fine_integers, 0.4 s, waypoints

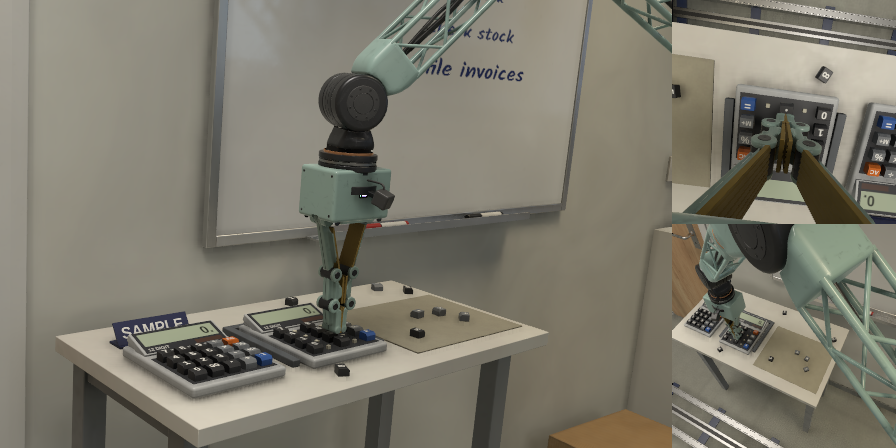R 878 -354 858, 0 0 -100, 100 0 0, 0. Base. Camera 1762 560 1248, -68 -71 -19, -73 68 8
87832,-35351,85804,22231,22195,10,0,0,0,0

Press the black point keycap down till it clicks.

87874,-33432,84428,22225,22193,-36,0,-14,-8,2
